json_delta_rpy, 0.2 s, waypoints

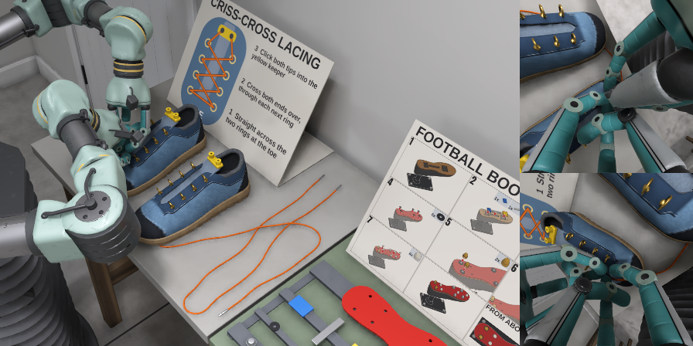R 438 62 118, 37 38 -85, -78 -37 -51, 17, tips 0 24 112, 12 7 146, -10 6 146. L 447 76 115, -18 -39 -90, -83 -43 35, 9, tips 0 -28 100, 6 1 144, -4 0 144. Base. Camera 461 -954 1000, 18 69 -70, 97 -26 0

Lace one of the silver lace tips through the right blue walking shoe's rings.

{"right": {"position": {"x": -6.1, "y": -5.7, "z": 13.1}, "rotation": {"roll": -0.8, "pitch": -4.4, "yaw": 2.0}, "grip": 0.13, "thumb": {"thumb_x": 0.0, "thumb_y": 0.0, "thumb_z": 2.0}, "index": {"index_x": 0.6, "index_y": -0.2, "index_z": 0.2}, "middle": {"middle_x": -3.0, "middle_y": 2.0, "middle_z": 2.0}}, "left": {"position": {"x": 4.8, "y": 2.5, "z": 1.8}, "rotation": {"roll": -1.1, "pitch": -0.2, "yaw": 0.0}, "grip": 0.14, "thumb": {"thumb_x": 0.0, "thumb_y": 0.1, "thumb_z": 0.1}, "index": {"index_x": -16.2, "index_y": 5.6, "index_z": -10.9}, "middle": {"middle_x": 17.2, "middle_y": 0.6, "middle_z": -10.3}}, "base": {"forward": 0.0, "left": -0.2, "turn_left": 0.0}}
